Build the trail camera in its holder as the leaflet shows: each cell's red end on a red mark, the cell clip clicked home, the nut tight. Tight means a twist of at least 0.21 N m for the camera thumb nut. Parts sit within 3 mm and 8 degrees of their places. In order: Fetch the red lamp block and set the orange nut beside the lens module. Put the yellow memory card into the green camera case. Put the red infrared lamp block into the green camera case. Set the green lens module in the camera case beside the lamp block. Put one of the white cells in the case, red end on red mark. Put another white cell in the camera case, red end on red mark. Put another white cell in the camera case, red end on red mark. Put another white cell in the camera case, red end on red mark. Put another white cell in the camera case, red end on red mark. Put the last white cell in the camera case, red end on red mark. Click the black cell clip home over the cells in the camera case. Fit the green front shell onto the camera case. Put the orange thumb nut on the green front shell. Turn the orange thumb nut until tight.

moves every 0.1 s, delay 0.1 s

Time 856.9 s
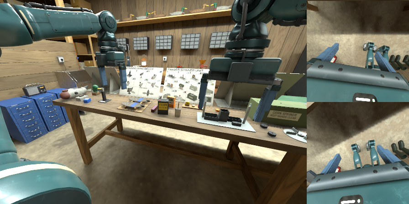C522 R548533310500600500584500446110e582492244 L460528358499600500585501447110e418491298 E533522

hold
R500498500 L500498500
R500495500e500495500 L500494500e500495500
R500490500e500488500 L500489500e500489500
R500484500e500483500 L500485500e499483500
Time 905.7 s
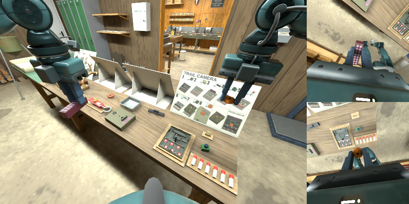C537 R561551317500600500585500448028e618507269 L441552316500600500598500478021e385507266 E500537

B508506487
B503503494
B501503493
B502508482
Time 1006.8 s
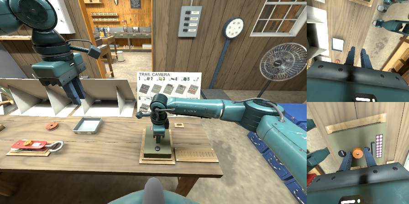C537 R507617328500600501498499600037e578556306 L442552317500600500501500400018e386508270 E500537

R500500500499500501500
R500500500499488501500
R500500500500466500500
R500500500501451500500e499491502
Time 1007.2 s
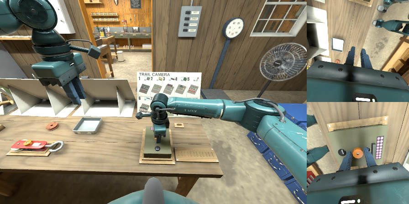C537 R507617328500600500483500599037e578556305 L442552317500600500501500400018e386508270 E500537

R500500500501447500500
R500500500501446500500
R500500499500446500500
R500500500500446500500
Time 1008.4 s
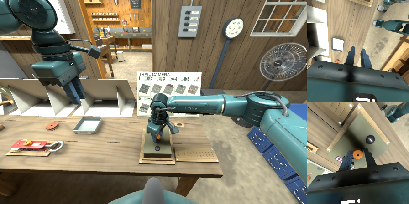C537 R507617328500600500451500413037e578550306 L442551317500600500501500400018e386508270 E500537

R500500500501446500500e499493501
R500500501501446500500
R500500500500446500500
R500500500500447499500
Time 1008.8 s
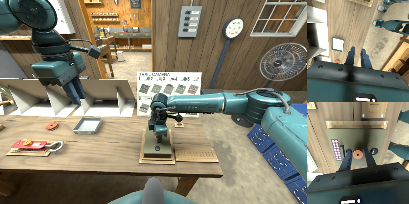C537 R507617328500600501531501405037e577548307 L442551317500600500501500400018e386508270 E500537

R500500500501447500500
R500500500501446500500
R501500500500446500500
R500500500500446500500
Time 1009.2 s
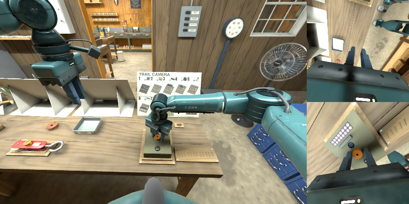C537 R507617328500600501591500458037e577547307 L442551317500600500501500400018e386508270 E500537

R500500500501447500500
R500500500501446500500
R500500500500446500500
R500500500500447499500
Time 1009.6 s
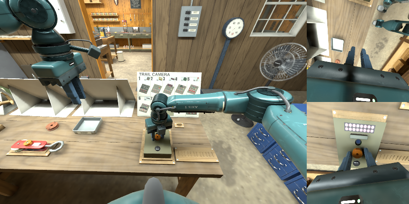C537 R507617328499600501592500539037e577546307 L442551317500600500501500400018e386508270 E500537

R500500500501447499500e497496501
R500500500501458500500
R500500500500480500500
L500500500
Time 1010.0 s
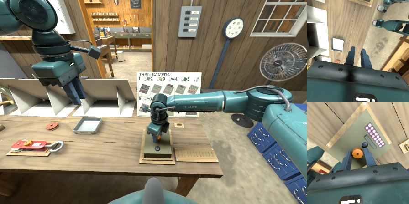C537 R507617328500600501548499588037e577545307 L442552317500600500501500400018e386508270 E500537

hold
R500500500500501500479
hold
hold
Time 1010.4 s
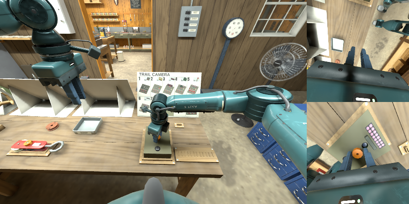C537 R507618328500600500547500588030e577545307 L442552317500600500501500400018e386508270 E500537

R500500500500500500500
hold
hold
R500500500500512500500
R500500500500534500500
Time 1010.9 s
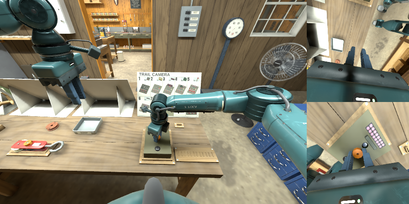C537 R507618328500600500549500587028e577545307 L442552317500600500501500400018e386508270 E500537

R500500500500549500500
R500500500499553500500
R501500501499554501500
R501500501500554501500e501498500
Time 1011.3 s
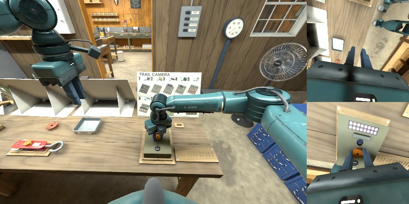C537 R507618328500600500595500532028e577546307 L442552317500600500501500400018e386508270 E500537

R501500501500554500500
R501500501499554500500
R501500501500554500500
R502500501500554500500
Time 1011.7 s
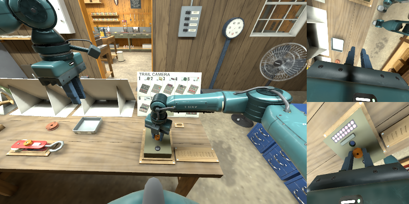C537 R507617328499600500588501452028e577546307 L442551317500600500501500400018e386508270 E500537

R502500501499554500500
R502500500499554499500
R502500500499554499500
R502500500499554499500
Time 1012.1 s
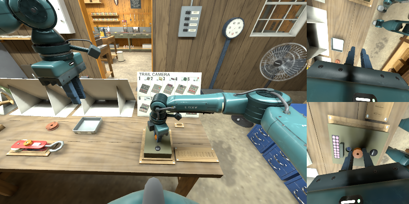C537 R507617328499600500525501403028e577548307 L442551317500600500501500400018e386508270 E500537

R502500500499554500500
R502500499499554500500
R502500499499554499500
R502500499499554499500
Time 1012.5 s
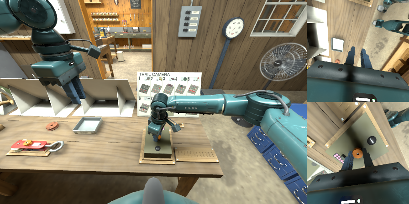C537 R507617328499600500445500416028e578549306 L442551317500600500501500400018e386508270 E500537

R502500499499554499500
R501500499499554500500
R501500498499553500500e500500500
R501500498499553499500
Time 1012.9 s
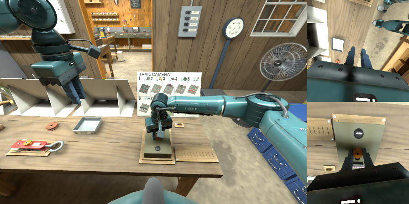C537 R507617329499600500401499484028e578551306 L442551317500600500501500400018e386508270 E500537

R501500498499554500500
R500500498499554500500
R500500499499554500500
R500500499499554500500
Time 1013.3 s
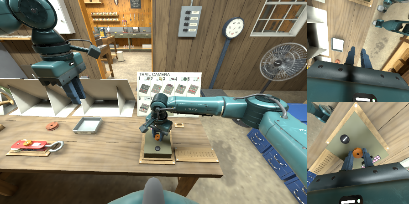C537 R507617328500600500421500561028e578552306 L442551317500600500501500400018e386508270 E500537

R500500499500554500500
R500499499500553500500
R500499499500541500500
R500499500500520501500
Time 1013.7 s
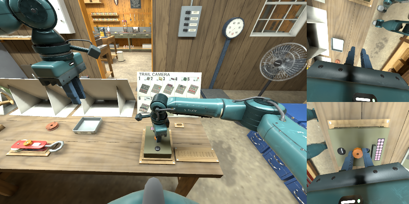C537 R507617328500600501489499599028e578554306 L442551317500600500501500400018e386508270 E500537

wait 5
R500499500500500500500
R500498500
hold
hold
hold
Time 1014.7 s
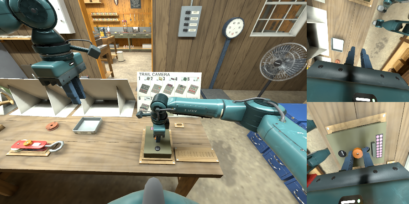C537 R507617328500600501499499600028e578555305 L442551317500600500501500400018e386508270 E500537

R500498500500500500510
R500498500500500500509
hold
hold
hold
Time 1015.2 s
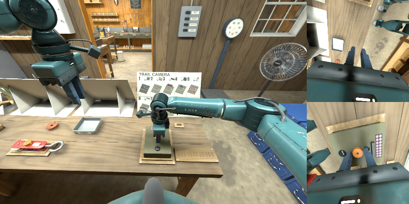C537 R507617328500600501499499600037e578555306 L442551317500600500501500400018e386508270 E500537

R500502500
R500502500500488500500
R500501499500466500500
R500500500500451500500
R500500500501446500500
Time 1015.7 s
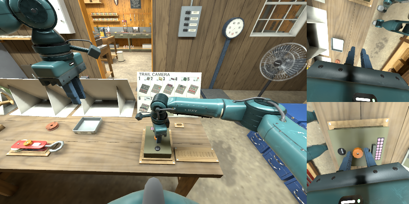C537 R507617328500600500475500597037e578555306 L442551317500600500501500400018e386508270 E500537

R500500500501446500500
R500500500501446500500e498491502
R500500500501446500500
R500500500501447500500
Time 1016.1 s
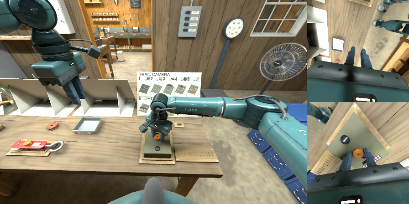C537 R507618328500600500412500547037e578552306 L442551317500600500501500400018e386508270 E500537

R500500500500447500500
R500500500500446500500
R500500500501446500500
R500500500501446500500
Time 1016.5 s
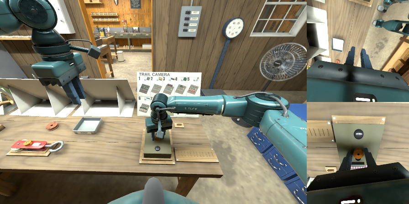C537 R507618328500600500406500467037e578550306 L442551317500600500501500400018e386508270 E500537

R500500500501446500500
R500500500501446500500
R500499500501446500500
R500499500500447500500
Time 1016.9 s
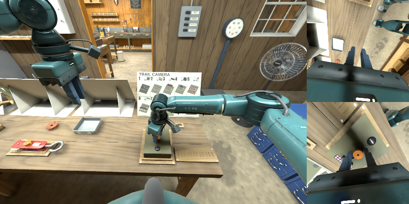C537 R507618328500600501460500408037e578549307 L442551317500600500501500400018e386508270 E500537

R500500500500447500500
R500501500501446500500
R500500500501446500500
R500500500500446499500e498494501
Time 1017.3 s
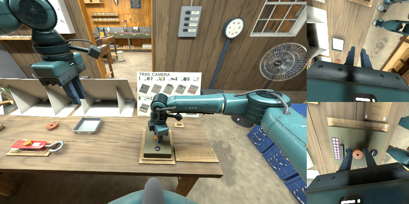C537 R507617328499600501540501408037e578548307 L442551317500600500501500400018e386508270 E500537

R500500500500446499500
R500500500501447500500
R500500500500447500500
R500500500500446500500
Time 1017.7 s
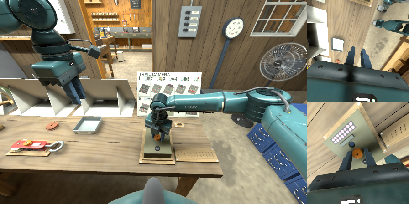C537 R507617328500600501595500467037e577546307 L442551317500600500501500400018e386508270 E500537

R500500500500446500500
R500500500501446500500
R500500500501446500500
R500500500500447500500
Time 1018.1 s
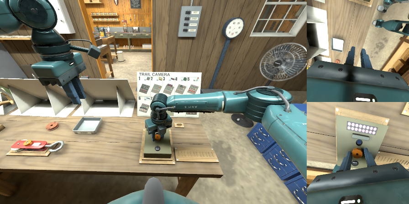C537 R507617328500600500588500548037e577546307 L442551317500600500501500400018e386508270 E500537

R500500500500459500500
R500500500500480500500
hold
hold
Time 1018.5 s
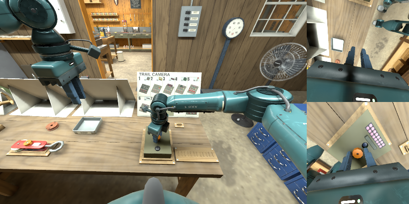C537 R507617328500600500547500588037e577546307 L442551317500600500501500400018e386508270 E500537

R500500500500501500479
hold
hold
hold
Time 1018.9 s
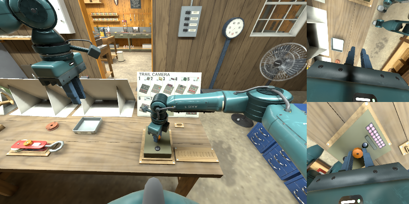C537 R507617328500600500547500588029e577546307 L442551317500600500501500400018e386508270 E500537

hold
hold
R500500500500512500500
R500500500500534500500e500498500
R500500500500549500500
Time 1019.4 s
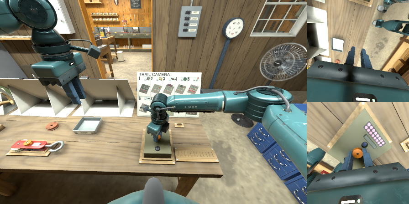C537 R507617328500600500560500580028e577546307 L442551317500600500501500400018e386508270 E500537

R500500501500553500500
R501500501499554500500
R501500501499554500500
R501500501499554500500
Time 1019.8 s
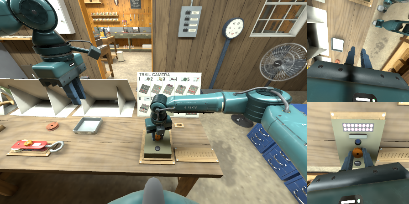C537 R507618328500600500599500512028e577547307 L442552317500600500501500400018e386508270 E500537

R501500501500554500500
R502500501500554500500e501499500
R502500501499554500500
R502500500499554500500
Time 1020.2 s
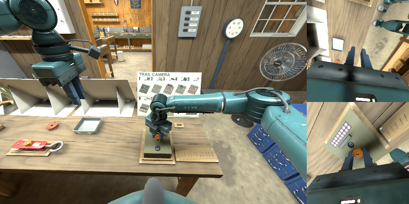C537 R507617328499600500576501435028e577547307 L442552317500600500501500400018e386508270 E500537

R502500500500554500500
R502500500499554499500
R502500500499554499500
R503500499499554499500
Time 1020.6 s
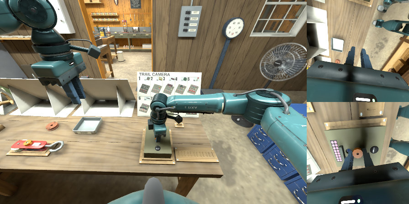C537 R506617329499600501504501400028e577548307 L442551317500600500501500400018e386508270 E500537

R503500499499554500500
R502500499499554500500
R502501498499554499500
R502501498499554499500
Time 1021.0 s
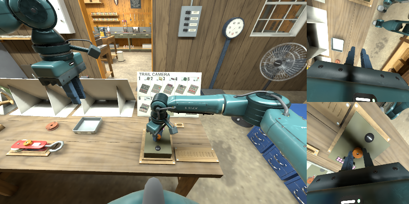C537 R507617329499600501429500430028e578550306 L442551317500600500501500400018e386508270 E500537

R502501498499554499500e500500500
R501500499499553500500
R501500499499553500500
R501500499499554500500
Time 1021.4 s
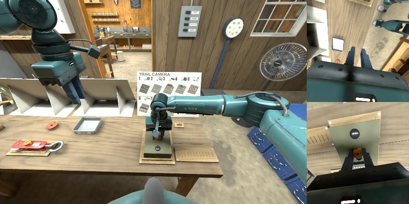C537 R507617329499600501400499504028e578550306 L442551317500600500501500400018e386508270 E500537

R501500498499554500500
R500500499499554500500
R500500499499554500500
R500500499499554500500
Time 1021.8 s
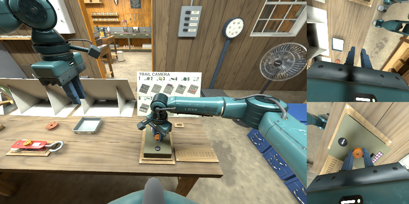C537 R507617328500600500436500576028e578552306 L442551317500600500501500400018e386508270 E500537

R500500499500554500500
R500499499500541500500
R500499500500519501500
R500499500500505501500
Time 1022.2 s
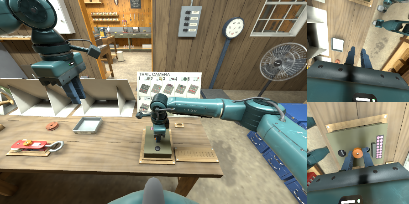C537 R507617328500600500497500600028e578555306 L442551317500600500501500400018e386508270 E500537

hold
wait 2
R500499500500500500510
R500499500500500500509
hold
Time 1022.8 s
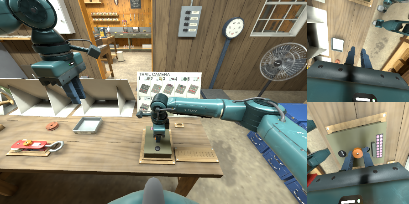C537 R507617328500600500499500600031e578555306 L442551317500600500501500400018e386508270 E500537

hold
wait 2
R500501500500487500500
R500501500501465500500
R500500500501451500500
